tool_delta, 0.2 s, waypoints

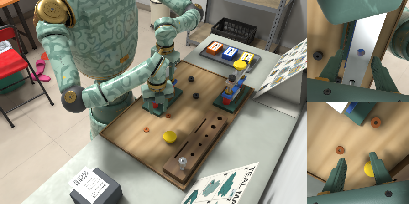R -7 710 664, 0 100 0, 97 0 22, 42. L 25 670 828, -1 100 -1, -81 0 59, 50. Base. Camera 822, -3 71 70, 100 4 0

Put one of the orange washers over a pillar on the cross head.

R518522517500500482500 L488498476500500488500 B500500500
